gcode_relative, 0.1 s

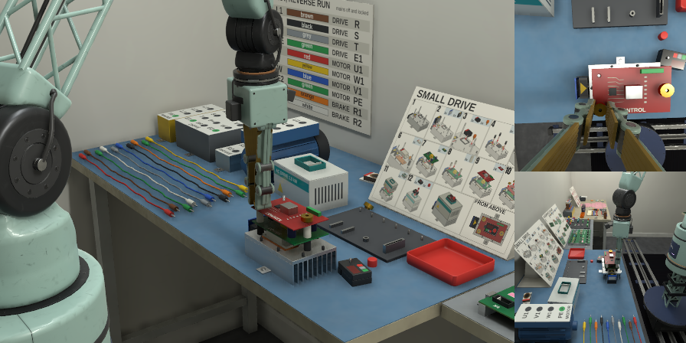R 613 258 139, 0 0 -100, -19 -98 0, 22. Base. Camera -235 -977 734, 53 78 -34, 82 -57 -3

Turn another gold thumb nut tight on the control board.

G91 G1 X0.0 Y0.0 Z0.0 A0.0 B0.0 C-9.1 S13.1
